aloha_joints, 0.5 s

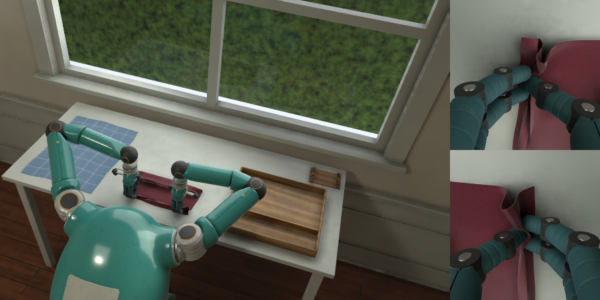R joints 125 64 -67 134 104 -92 -80, 369 -95 18, -1 1 -100, -100 0 1, 0, tips 0 -7 146, 12 5 147, -12 5 147. L joints 142 72 -89 135 -72 80 90, 374 124 17, -1 0 -100, 100 -1 -1, 0, tips 0 8 145, 12 -2 146, -12 -3 146. Torso joints 235. Base. Camera -709 -501 1403, 73 16 -67, 28 -96 8
[2.486, 1.260, -1.550, 2.363, -1.251, 1.391, 1.576, 0.00, 0.000, 0.008, 0.145, 0.012, -0.002, 0.146, -0.012, -0.003, 0.146, 2.189, 1.110, -1.172, 2.336, 1.822, -1.605, -1.399, 0.00, 0.000, -0.007, 0.146, 0.012, 0.005, 0.147, -0.012, 0.005, 0.147, 0.235, 0.000, 0.000, 0.000]

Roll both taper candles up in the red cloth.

[2.496, 1.262, -1.540, 2.358, -1.231, 1.402, 1.572, 0.33, 0.000, 0.029, 0.145, 0.012, -0.029, 0.147, -0.012, -0.029, 0.147, 2.186, 1.109, -1.175, 2.337, 1.820, -1.605, -1.398, 0.00, 0.000, 0.007, 0.139, 0.012, -0.004, 0.142, -0.012, -0.006, 0.142, 0.234, 0.000, 0.000, 0.000]
